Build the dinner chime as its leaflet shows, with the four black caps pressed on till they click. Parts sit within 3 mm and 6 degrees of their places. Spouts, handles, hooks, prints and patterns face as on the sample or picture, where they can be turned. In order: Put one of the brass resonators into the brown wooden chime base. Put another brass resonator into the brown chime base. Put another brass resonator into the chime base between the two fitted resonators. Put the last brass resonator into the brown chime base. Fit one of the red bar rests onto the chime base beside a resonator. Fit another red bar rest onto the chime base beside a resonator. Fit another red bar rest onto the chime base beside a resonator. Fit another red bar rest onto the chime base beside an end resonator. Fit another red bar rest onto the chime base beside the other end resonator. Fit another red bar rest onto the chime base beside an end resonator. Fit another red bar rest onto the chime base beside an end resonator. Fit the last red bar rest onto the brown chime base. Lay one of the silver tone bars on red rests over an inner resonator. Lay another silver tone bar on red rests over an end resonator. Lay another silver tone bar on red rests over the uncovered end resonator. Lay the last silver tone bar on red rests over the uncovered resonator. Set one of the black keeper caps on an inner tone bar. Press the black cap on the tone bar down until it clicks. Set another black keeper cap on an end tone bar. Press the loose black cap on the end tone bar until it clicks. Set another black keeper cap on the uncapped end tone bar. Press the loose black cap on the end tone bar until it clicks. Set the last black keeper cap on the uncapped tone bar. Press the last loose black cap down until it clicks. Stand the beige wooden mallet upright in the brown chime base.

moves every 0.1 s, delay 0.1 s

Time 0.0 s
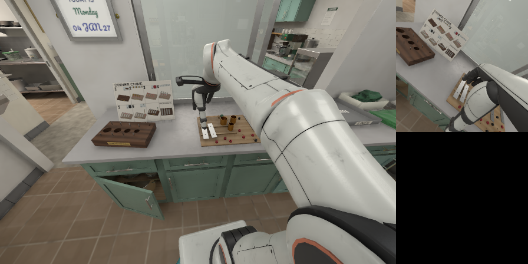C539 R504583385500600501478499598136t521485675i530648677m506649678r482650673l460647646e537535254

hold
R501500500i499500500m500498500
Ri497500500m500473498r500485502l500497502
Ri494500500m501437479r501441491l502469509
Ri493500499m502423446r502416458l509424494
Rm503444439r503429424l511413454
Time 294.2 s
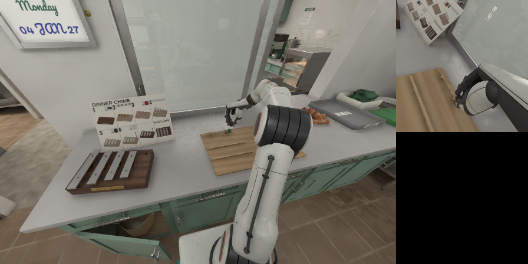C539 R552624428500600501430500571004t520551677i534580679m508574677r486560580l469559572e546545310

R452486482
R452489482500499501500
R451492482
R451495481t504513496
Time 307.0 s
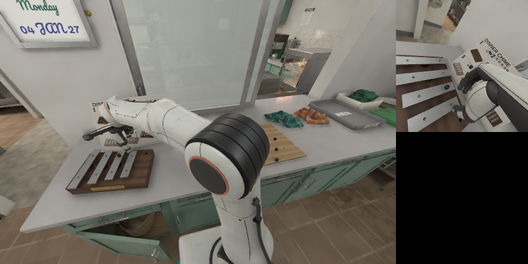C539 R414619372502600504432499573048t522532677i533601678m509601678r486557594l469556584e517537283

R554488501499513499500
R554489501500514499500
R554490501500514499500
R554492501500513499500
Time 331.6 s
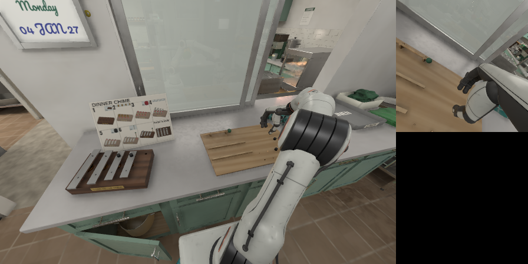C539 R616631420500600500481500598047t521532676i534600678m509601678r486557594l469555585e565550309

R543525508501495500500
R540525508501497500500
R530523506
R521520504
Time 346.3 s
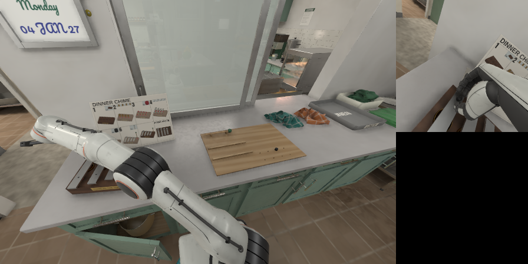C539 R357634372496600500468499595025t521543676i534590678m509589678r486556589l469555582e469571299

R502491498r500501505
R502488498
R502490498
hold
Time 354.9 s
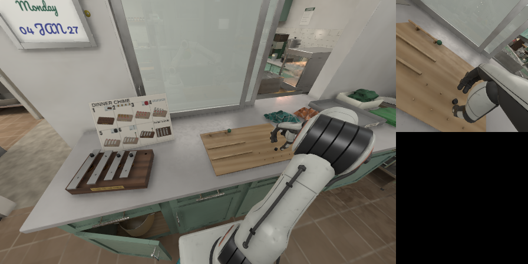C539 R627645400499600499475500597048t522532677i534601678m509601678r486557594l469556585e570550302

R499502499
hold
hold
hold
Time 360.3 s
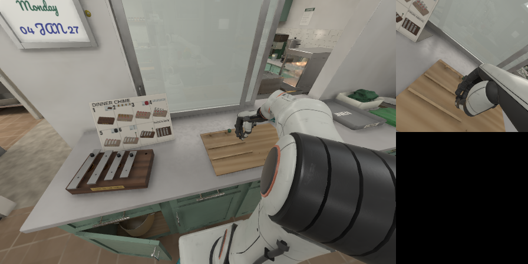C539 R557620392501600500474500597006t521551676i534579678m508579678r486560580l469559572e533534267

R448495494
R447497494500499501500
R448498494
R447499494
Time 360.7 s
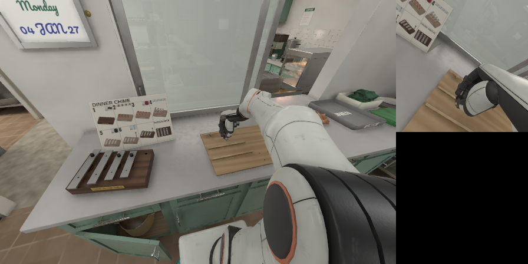C539 R534618389501600500473500596006t521551676i534579678m508579678r486560580l469559572e532535258

R447500494500499501500
R448500494
R447499494
R447499494
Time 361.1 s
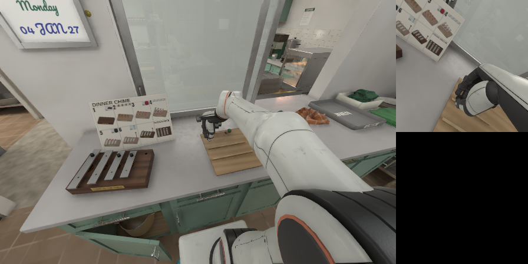C539 R510618387501600500473500596006t521551676i534579678m508578678r486560580l469559572e536535256

R447500494500499501500
R448500494
R448500494
R449500494500499501500
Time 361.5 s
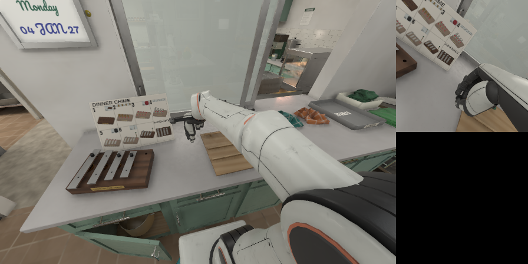C539 R487618384501600500472500596006t521551676i534579678m508578678r486560580l469559572e537535261

R449500494
R449500494
R447500494
R448500494500499501500
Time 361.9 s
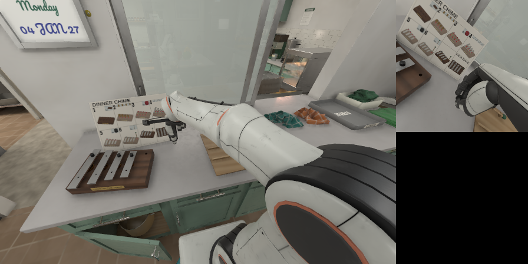C539 R464618381501600500471500596006t521551676i534579678m508578677r486560580l469559572e534534269

R449501494
R450502494
R449503494
R449504494500499501500
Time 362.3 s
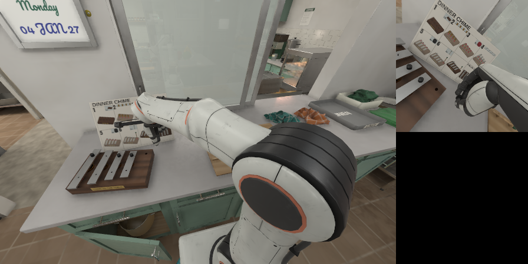C539 R440619379501600500471500596006t521551676i534579678m508578677r486560580l469559572e524535278

R450505494
R449505494
R449505494
R451506494500499501500
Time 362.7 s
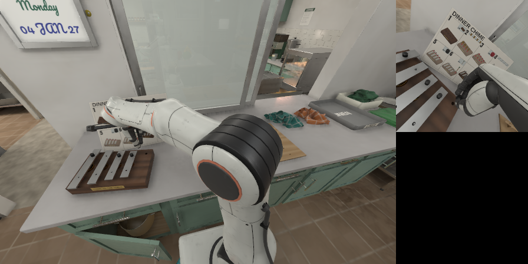C539 R417621376501600500470501595006t521551676i534579678m508578678r486560580l469559572e510539286

R450506494
R450507494501499502500t501512497i498492497r500501499
R451508494
R451509494
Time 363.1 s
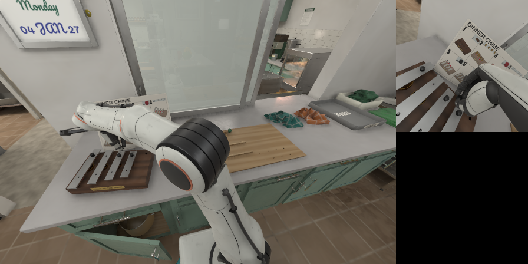C539 R394624373501600500469500595006t521551676i534579678m508578677r486560579l469559572e495547292

R457510495
R466511496
R479510497
R492507498
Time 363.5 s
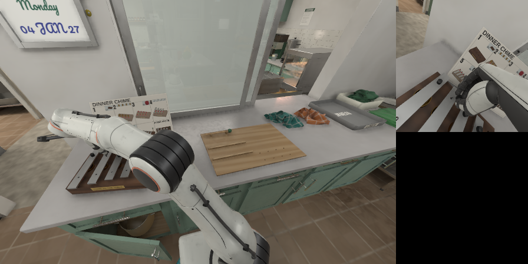C539 R376629371500600500469500595006t521551677i534579678m508578678r486561579l469559572e483556295

R499503499500499501500
hold
hold
hold
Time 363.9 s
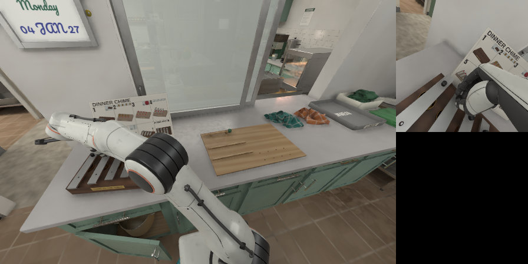C539 R375631371500600500468500595006t521551677i534579678m508578678r486561579l469559572e482556295

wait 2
R502499499
R504499499
hold
R502498500
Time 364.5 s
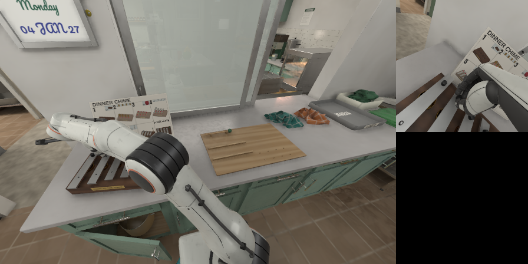C539 R376631371500600500468500595006t521551677i534579678m508578678r486561579l469559572e483556295

hold
hold
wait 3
R501499498501500499500
R500499497502500497500
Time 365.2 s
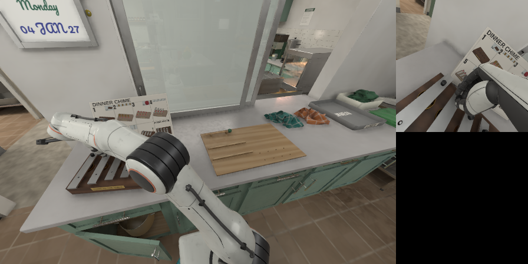C539 R376631371500600500468500595006t521551677i534579678m508578678r486561579l469559572e483556295

R500499496503500496500
R500500497503500496500
R501500497502500497500
R501500498
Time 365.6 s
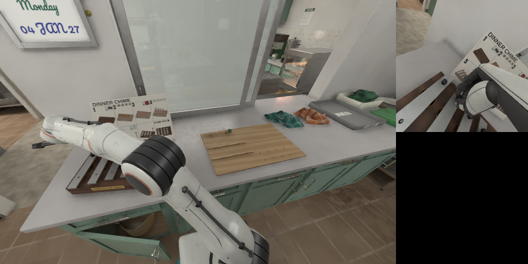C539 R376632370506600504469498595006t521551677i534579678m508578678r486561579l469559572e480557294

R501500500
hold
R502501501
hold
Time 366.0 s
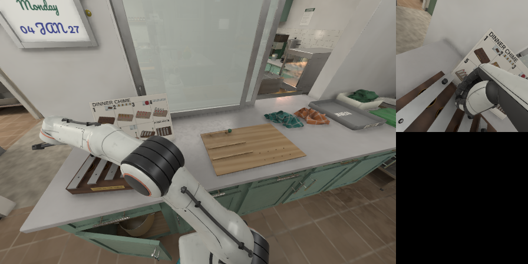C539 R375632371506600504468498595006t521551677i534579678m508578678r486561579l469559572e480558294

R502501500
R502503499
R501504499
R501503499
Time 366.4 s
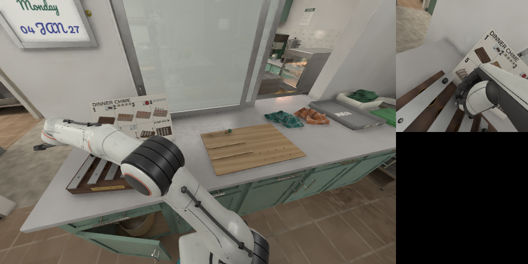C539 R376634371506600504468498595006t521551677i534579678m508578677r486561579l469559572e480558294

R501502499
hold
hold
Rt500509497i498494498m500497499
R502500500t500503499i499498499m500499499
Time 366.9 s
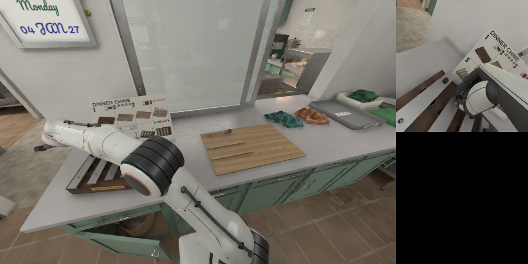C539 R375634371506600504468498595006t521551677i534579678m508578677r486561579l469559572e480558294

Rt500499500i500501500m500501500
Rt500499500i500501500m500501500
Rt500498500i500502500m500502500
Rt500498500i500503500m500503500
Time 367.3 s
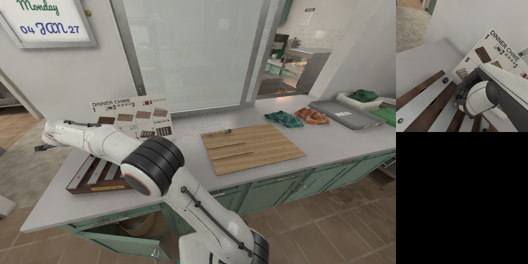C539 R376634371506600504468498595010t521549677i534581678m508580677r486561579l469559572e480558294

R501499499t500495500i500507500m500508500r500499502l500499502
Rt501495500i500508500m500509500
Rt501497500i500505500m500506500r500497509l501497507
Rr500498506l501498505
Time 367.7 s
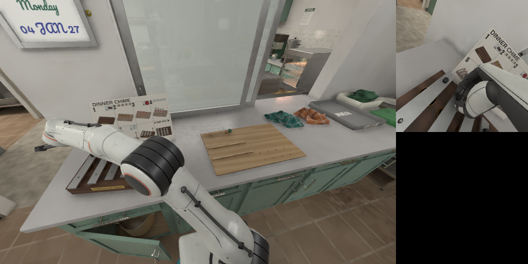C539 R376634371506600504468498595023t521544677i534588678m508589677r486559583l469558575e480558294

Rl501497505
R501497499r500500503l501498504
R501496499
R501491499r500500503
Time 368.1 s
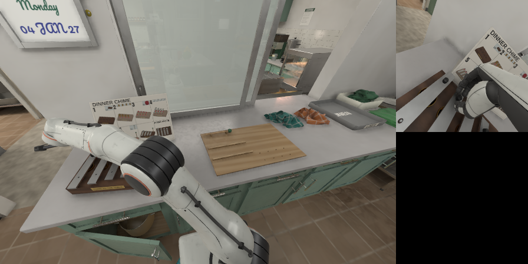C539 R376634371506600504468498595023t521544677i534588678m508589677r486558589l470554582e480558294

R501488499r500500503l500501502
R501490499
Rr499500503l500501502
hold
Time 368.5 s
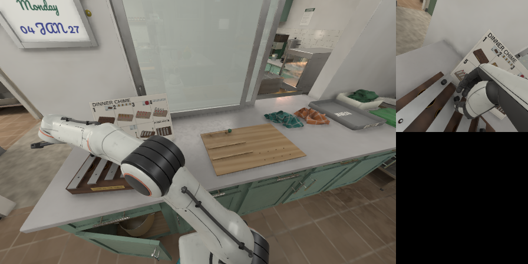C539 R375631371506600504468498595023t521544677i534588678m508589677r486558593l469555584e480557294

hold
Rt500503500i500498500m501498500
Rt500505500i500496500m501496500
Rt500505500i500496500
Rt500505500i500496500m500496500
Rt500505500i500496500m500496500
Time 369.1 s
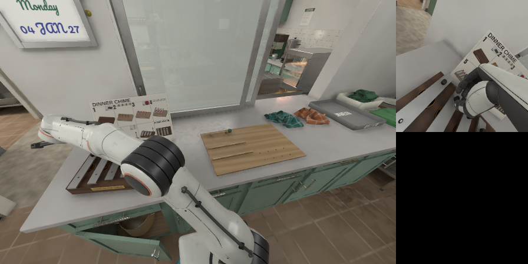C539 R375631371506600504468498595015t522549677i534585678m509585677r485558593l469555584e480557294

Rt500505500i500495500m500496500
Rt500505500i499495500m500496500
Rt500505500i499495500m500496500
Rt500505500i500495500m500496501
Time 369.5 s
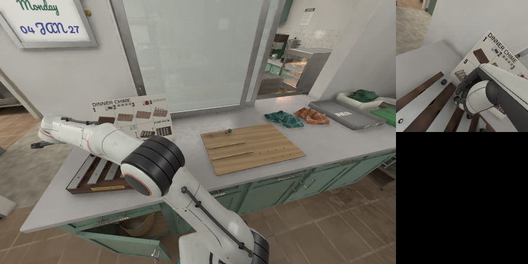C539 R375631371506600504468498595004t522555677i534579678m509580677r485558593l469555584e480557294

Rt500504500i500495500m500496500
R502500499m500495500
R502503499t500509497i499496498m499496498r500500499l501500499
R502506499t502522491i497490495m499490495r500500496l501501497
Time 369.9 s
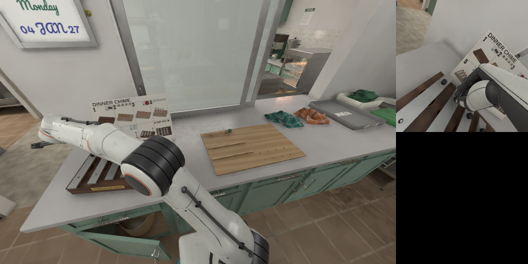C539 R376631371506600504468498595000t522558677i534574678m509575678r485558593l469555584e480557294

R502510498t504536484i496483493m498485492l501501496
R502514498t504538482i495482493m499484492r500500496l501501496
R503517499r500500496l501501496
R503520500i495482492r500501496
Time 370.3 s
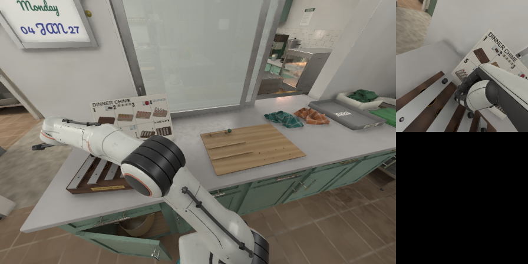C539 R375632370505600505468497595000t522563676i533574678m509571675r486558589l470556580e480557294

R503520499m497487493r500501496l500501497
Rr500501496l500501497
R502520500499501498500r500501496l500501497
Rr500501496l500501497
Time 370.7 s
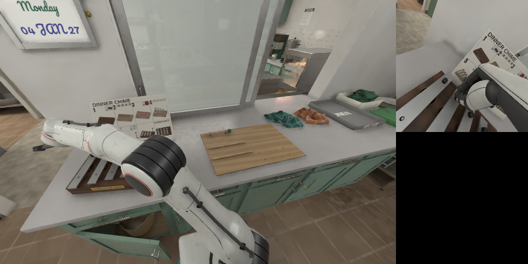C539 R375632370504600506468496595000t522563675i534573678m508571675r486558584l469558576e480557294

Rl500501497
R503517501r500502498
R501506502
R500495503r499502499
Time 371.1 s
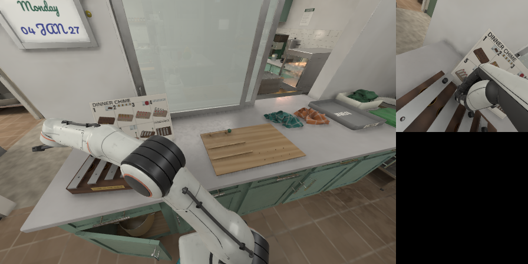C539 R375632370505600506469496595000t522564675i534573678m508571675r486560580l469559573e480557294

R500491503
R501489502
R502487500t504534483i495483492
R501485499
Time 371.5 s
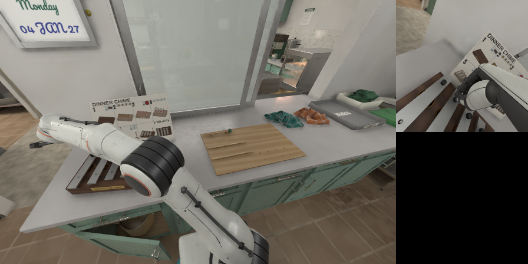C539 R376629371506600505469498595000t522564675i534573678m508571675r485561580l469559572e480557294

R501487499i495482492
R501491499
hold
hold
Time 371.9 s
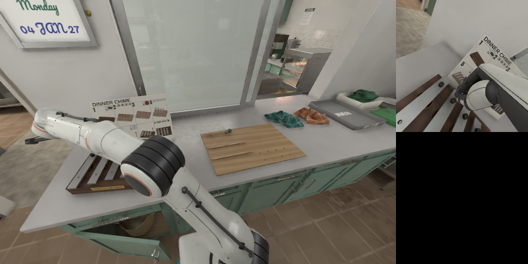C539 R376624371506600505469497595000t522564675i534573678m508571675r485561580l469559572e480557294

Rt503528487i496486494m499490495r500501497l500501498
Rt502520491i497490496m499494497l500501497
Rt501516492i498493497m499497498l499501498
Rt500506496i500504501m500496497
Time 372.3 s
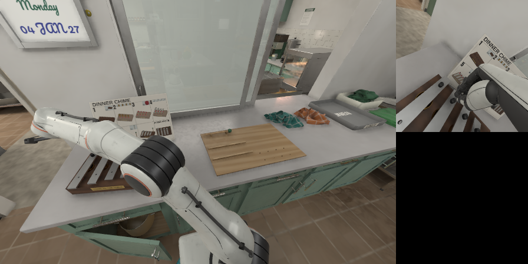C539 R376624371506600505469498595000t522564675i534573678m507571676r486562577l468560570e480557294

Rt498478504i500530506m499487478r500499502l500499501
Rt497455506i495558503m500486453r500499505l501500503
Rt496436503i491564497m499494441r501496511l502495506
Rt501448499i490543494m501506457r501497513l502496512
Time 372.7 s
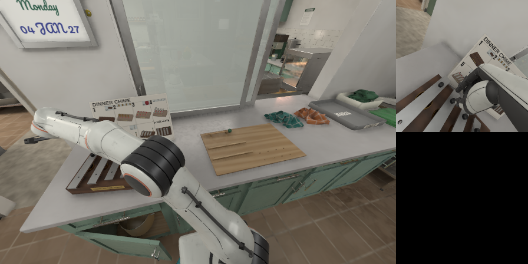C539 R376625371506600505469498595032t520533680i533616683m505557639r486561580l468560572e480557294

Rt503466495i494522494m501505483
Rt502480495i496508497m501501493r500499506
Rt500489497i497504499m501500496r499500503l501500503
Rm501500496
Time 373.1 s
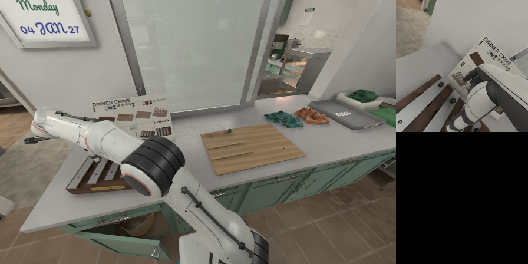C539 R376625371506600505469498595098t521486676i524649676m507563609r487557593l469556583e480557294

R503499500t500510501i499488502r499500501
R508499502t500517502
R517498505t500513501i499490501
R528498509t500511500i499492500m501499499
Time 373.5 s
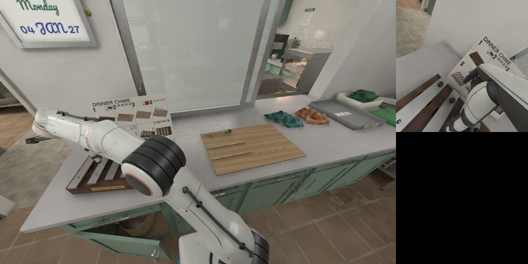C539 R378625371506600505469498595083t521497677i522638678m508563606r486557594l470555584e483555294

R538498513500500501500t500512500i499488500
R545498516t500513500i500488500
R550499517499501502500t500512500i500488500
R551499518499501502500t500511500i500488500
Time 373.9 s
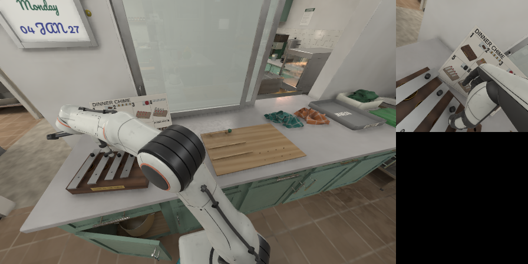C539 R395624378505600505469497595062t521510677i521625678m509562605r486557594l470555584e497546292

R551498518499501502500t500509497i500488496
R551498518500501502500t500509493i500488489
R552499518500501502500t501509485i502488480
R552499518499501502500t501508485i502491483
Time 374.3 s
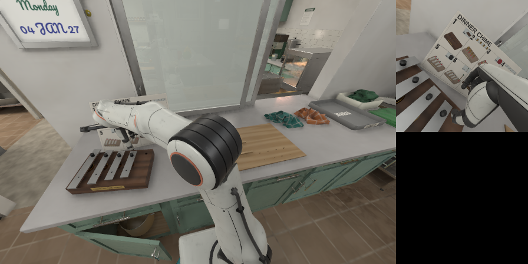C539 R416625386501600504470497595040t521523672i522607670m509562605r486557594l470555584e510540289

R552498518499501502500t500503492i501497491
R551498518500501502500t501505492i499500500
R551499518500501502500i500499499
R552499518
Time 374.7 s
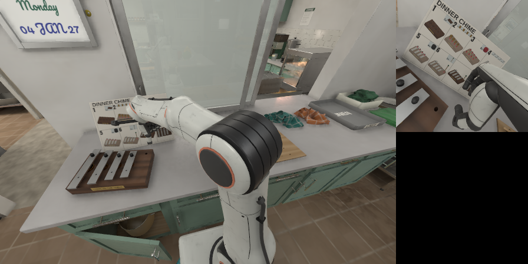C539 R438624395497600502471497596029t523531658i523602658m509562605r486557594l470555584e520537286

R551498518499501502500t501500498
R552498518
R551499518500501502500
R551500518500501502500
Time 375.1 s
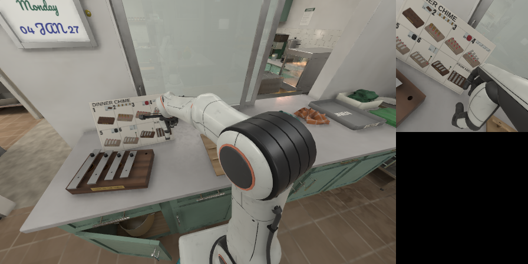C539 R460624403494600501472497596027t524533654i523600656m509562605r486557594l470555584e526536284

R552499519500501502500t499500500
R552499518500501502500
R551499518500501502500
R551500518499501501500
